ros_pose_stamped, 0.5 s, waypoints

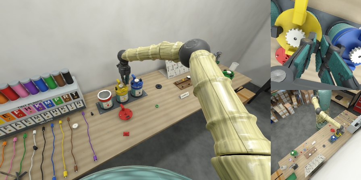R 901 78 193, 0 0 -100, 48 -88 0, 11. Base. Camera 133 0 817, 73 0 -68, -1 -100 0
pose: {position: {x: 0.9010, y: 0.0781, z: 0.1932}, orientation: {x: 0.969, y: 0.248, z: 0.000, w: 0.001}}
gripper: {position: 0.0111}
base: {forward: 0.0000, left: 0.0000, turn_left: 0.000}

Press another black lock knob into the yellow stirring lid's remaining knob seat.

pose: {position: {x: 0.9005, y: 0.0783, z: 0.1802}, orientation: {x: 0.969, y: 0.248, z: 0.000, w: 0.001}}
gripper: {position: 0.0003}
base: {forward: 0.0003, left: 0.0000, turn_left: 0.001}
